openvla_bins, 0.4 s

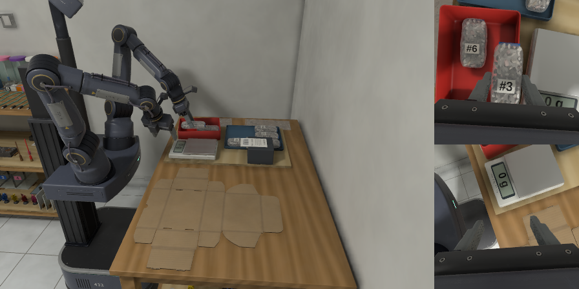R -212 -37 1268, 16 56 81, 94 16 -29, 80. L -124 -106 1516, 41 80 44, 1 48 -88, 51. Base. Camera 741, 0 -88 -48

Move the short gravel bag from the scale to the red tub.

128 128 128 128 128 128 185 121 146 162 129 123 127 113 128 128 128
